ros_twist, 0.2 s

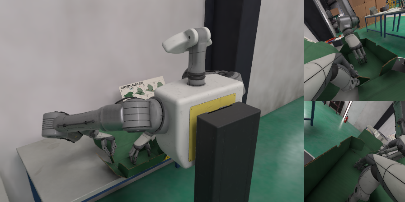R 510 -4 817, 1 2 -100, -7 100 2, 98, tips 9 -6 134, 25 108 135, 7 108 134, -12 109 131. L 569 161 881, -26 -2 -97, -7 100 0, 0, tips 17 -40 134, 25 -52 135, 5 -57 135, -11 -59 131. Base. Camera -629 612 1726, 79 -48 -39, -53 -84 -3

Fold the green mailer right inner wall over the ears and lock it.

right_twist: {linear: {x: 0.000, y: 0.000, z: 0.000}, angular: {x: 0.00, y: 0.00, z: 0.00}}
right_gripper: {position: 0.097}
right_thumb: {thumb_x: 0.000, thumb_y: 0.000, thumb_z: 0.000}
right_index: {index_x: 0.000, index_y: 0.000, index_z: 0.000}
right_middle: {middle_x: 0.000, middle_y: 0.000, middle_z: 0.000}
right_ring: {ring_x: 0.000, ring_y: 0.000, ring_z: 0.000}
left_twist: {linear: {x: -0.049, y: -0.022, z: -0.016}, angular: {x: 0.06, y: -0.58, z: 0.00}}
left_gripper: {position: 0.000}
left_thumb: {thumb_x: -0.001, thumb_y: -0.005, thumb_z: 0.001}
left_index: {index_x: 0.000, index_y: 0.000, index_z: 0.000}
left_middle: {middle_x: 0.000, middle_y: 0.000, middle_z: 0.000}
left_ring: {ring_x: 0.000, ring_y: 0.000, ring_z: 0.000}
cmd_vel: {linear: {x: 0.000, y: 0.000}, angular: {z: 0.00}}
